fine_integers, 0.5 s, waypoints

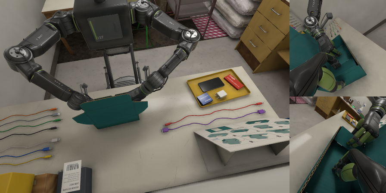R 481 -57 15, -1 2 -100, -1 100 2, 0, tips 14 50 119, 23 42 123, 5 36 120, -10 41 61, -22 40 55. L 477 70 62, 1 -12 -99, -8 99 -12, 41, tips 15 -18 125, 24 -74 125, 6 -74 126, -10 -40 66, -21 -39 60. Base. Camera 870 105 755, -52 5 -85, 17 98 -5
48052,-5736,1460,134,-31299,-272,0,1425,4967,11944,2341,4208,12273,540,3634,12020,-1033,4147,6054,-2158,3973,5475,47664,6976,6186,-1284,31328,-1944,4129,1500,-1771,12463,2375,-7369,12529,649,-7432,12583,-981,-3998,6649,-2125,-3900,5986,0,0,0

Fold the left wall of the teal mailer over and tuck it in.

47751,-5822,33,160,-31273,-188,0,835,4578,12019,2950,5099,12555,-92,4933,12783,-1004,4112,6102,-2121,3970,5456,47664,7534,5221,-1304,30610,-962,2705,1594,-2854,12359,2380,-6909,12443,648,-6874,12469,-981,-3998,6499,-2125,-3900,5836,51,5,1
